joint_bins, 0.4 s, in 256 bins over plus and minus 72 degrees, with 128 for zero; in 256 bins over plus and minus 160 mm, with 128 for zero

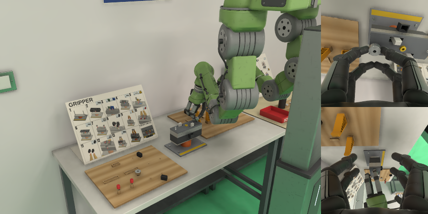R joints 21 -25 56 82 139 160 -71, 416 -206 190, 6 45 -89, -99 13 0, 72, tips 19 -44 146, 18 44 146, -18 44 146, -18 -44 146. L joints -38 -8 43 74 129 125 80, 453 -49 144, 20 0 -98, 2 100 1, 19, tips 18 18 146, 18 -18 146, -18 -6 142, -18 5 142. Torso joints 816. Base. Camera -383 977 762, 67 -63 -40, -69 -72 -2

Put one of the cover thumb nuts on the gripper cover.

128 128 128 128 128 128 128 146 128 128 128 128 128 128 128 128 128 128 128 128 135 124 134 124 150 123 44 9 128 128 128 128 128 128 128 128 128 128 128 128 128 128 128 128
